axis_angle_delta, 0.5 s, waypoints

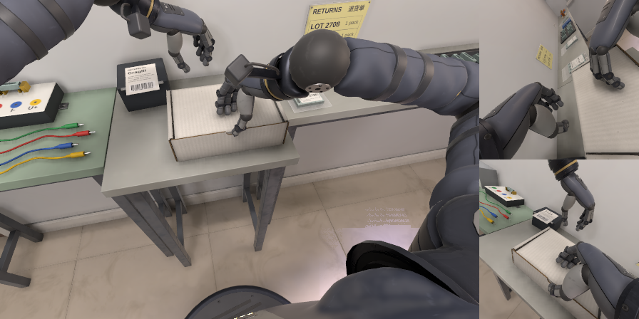R 447 -151 89, 7 31 -95, 99 5 9, 45, tips 14 17 124, 21 79 126, 3 75 125, -13 79 121, -28 82 109. L 607 -135 129, 15 -12 -98, -8 99 -13, 30, tips 15 -24 125, 21 -69 126, 4 -69 125, -13 -68 122, -28 -71 109. Base. Head -24 53. Camera 117 -30 424, 55 -24 -80, -40 -92 0

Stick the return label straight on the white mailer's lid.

right position: 0.3 -1.2 3.8; rotation: -0.26 -0.07 0.96 5.7; gripper: 3.8; thumb: 0.0 0.3 0.0; index: 0.0 -0.7 -0.1; middle: 0.1 -0.2 0.1; ring: 0.0 -0.7 0.0; little: 0.0 -0.5 0.0
left position: -0.4 3.7 0.2; rotation: -0.54 -0.20 0.82 21.3; gripper: 1.6; thumb: 0.0 -0.3 -0.1; index: 0.0 0.3 0.0; middle: 0.0 0.3 0.0; ring: 0.0 0.2 -0.1; little: 0.0 0.2 0.0
base: 0.0 0.0 0.0
